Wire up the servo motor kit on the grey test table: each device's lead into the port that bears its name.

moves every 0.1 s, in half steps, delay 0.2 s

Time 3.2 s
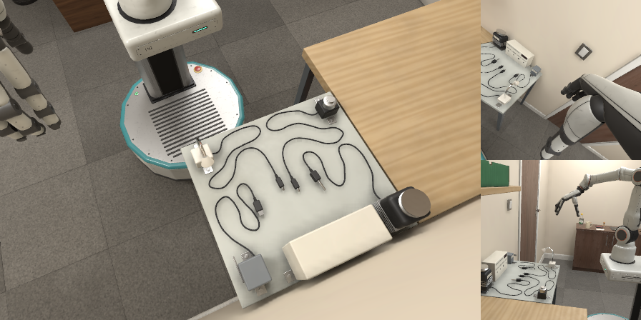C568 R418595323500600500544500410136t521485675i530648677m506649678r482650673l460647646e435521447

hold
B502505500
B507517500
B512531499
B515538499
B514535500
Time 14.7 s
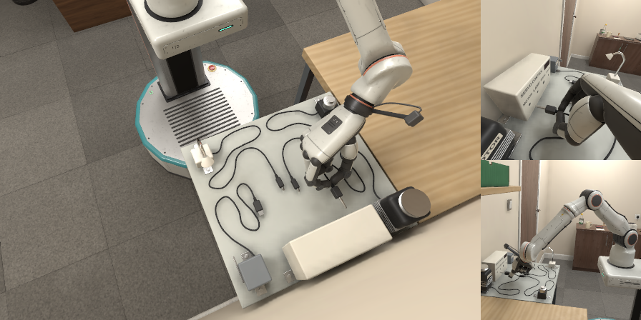C568 R553676305517588455406500465000t525554655i526575657m509563595r486559585l469558577e508556398

Rm500501498r500501498l500501498
Rm500501497r500501497
R497498501l500501498
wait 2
R499498497
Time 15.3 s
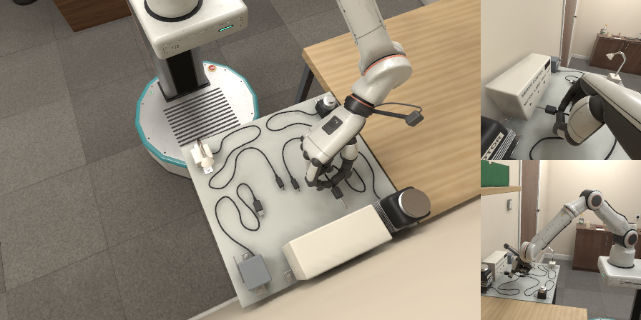C568 R553676305517588455406500465000t525554655i526575657m509563593r486560583l469558575e508556398

R500498494498502499500
R501500492
R501500492
R501500490
R501500492498500499500
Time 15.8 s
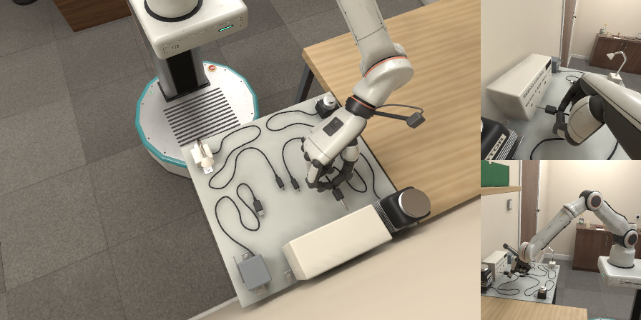C568 R554676303517587454406500466000t525554655i526575657m509563593r486560583l469558575e508558397

R502498494
R502498494
R500498494
R500498494
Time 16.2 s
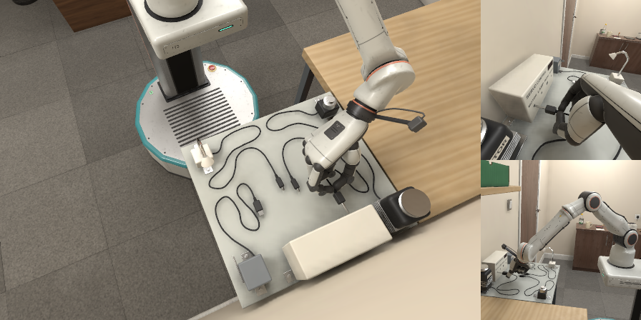C568 R555676301517587454406500466000t525554655i526575657m509563593r486560583l469558575e509559396

R503496492
R503496492
R501498492
R501498492
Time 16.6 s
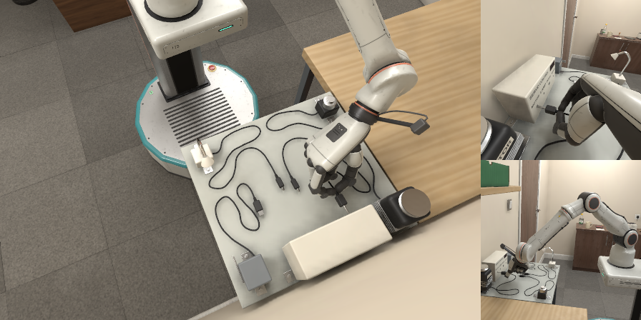C568 R556676300517587454406500466000t525554655i526575657m509563593r486560583l469558575e509560395

R503496492
R505494491m500500499
R504496489m500499500
R502496488m500499501r500500501l501499501
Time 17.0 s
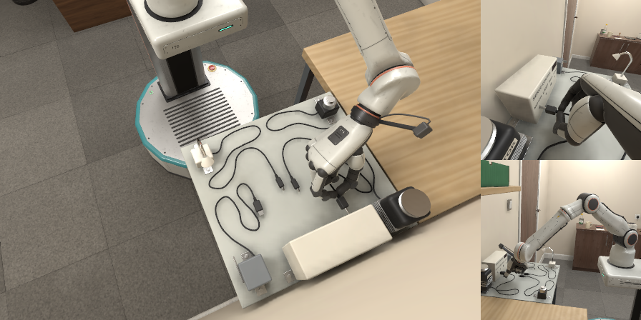C568 R556676298517587454406500466000t524554655i526575657m509563593r486560583l469558575e510561395

R501496490m500499502
R504496489m500500502r500499502l501499502
R504498487m500500502
R504498487t502505498i501494497m500500501
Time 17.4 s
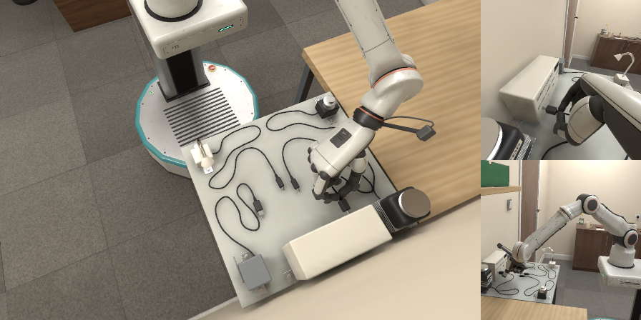C568 R557676296517587454406500466000t523554654i526576657m509562594r486560584l470558576e510562394

R505494485r499500499
R506494481t503506498i502493497m500501499l500501499
R506496481t503507497m500501498r500501498l500501498
R505496485i501492496m500501497r500501498
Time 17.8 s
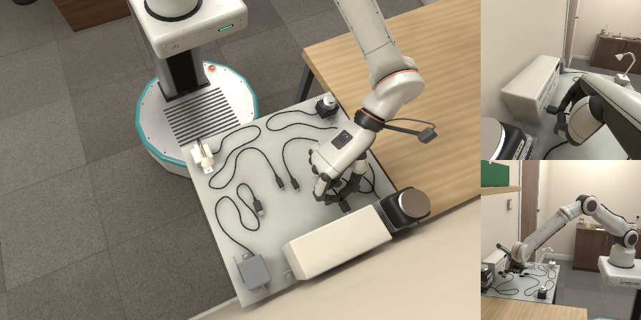C568 R558676295517587453406500466000t522555654i526576657m509562595r486559585l470557577e511564393

R504496487
R505496485t502505499i500494498m500500499
hold
Rt503506498i501493497m500500501
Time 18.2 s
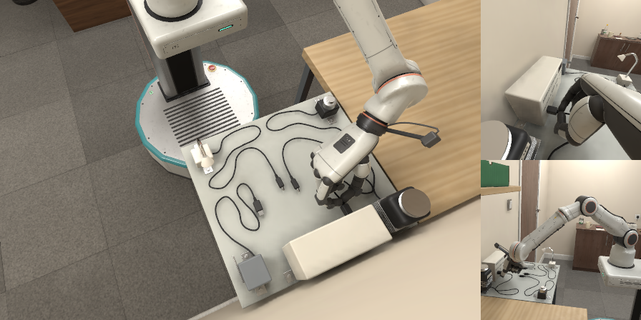C568 R558676293516587454406500466000t522555654i526576656m509563592r486560583l469558575e511565392

hold
Rt503507497i501492496m499500500
R503496492t503505498i501494497m500500501
R497498503t503499499i500502499m500498505r500499503l501499502
R493500508t502493501i499509500m500500507r500500506l500500505
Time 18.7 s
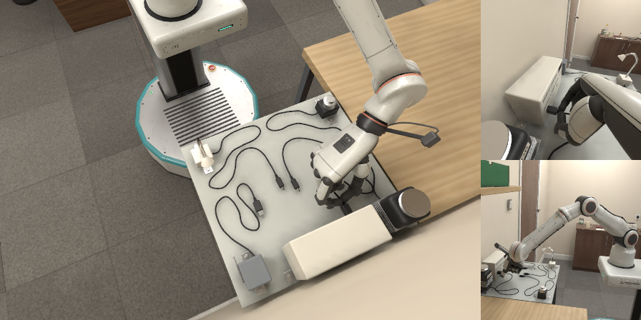C568 R558676293517587453406500466000t522555654i526576656m509563593r486560583l469558575e511564393

R492500510t502491501i499511500m499501507r500499506l500499506
Rt501492501i499509501m499501506l500499505
Rt500496500m500500503r500500503
Rt500499500m500500503r500500503l501500502
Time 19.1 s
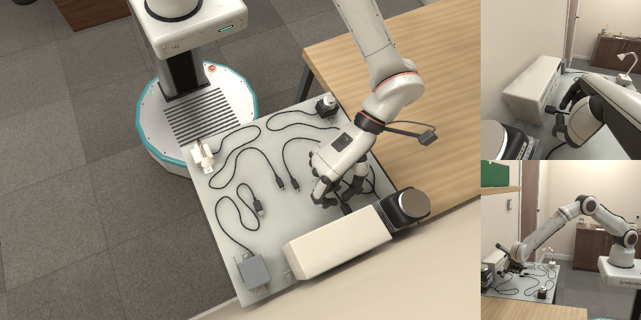C568 R557676295517587453406500466007t525547655i525586656m509563601r486559589l469557581e510563393

Rm500500502r500500503l501500502
Rr500499502
R494486506m500499502r500499502l501499501
R489470515
R474464527502500501500r500499501l500499501
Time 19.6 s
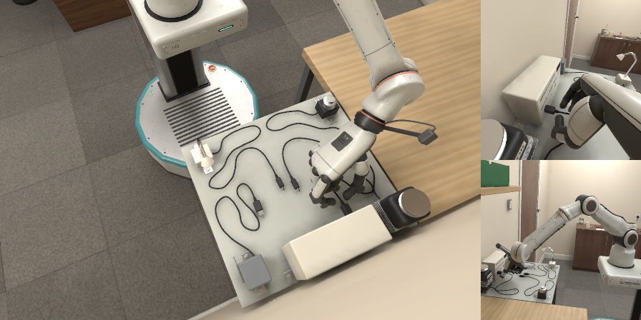C568 R557676295517587454406500466008t524546655i525588657m509563604r486558593l470556584e510562394

R455472535504498501500
R434484541504498501500
R418492549505498504500
R413498553505498504500
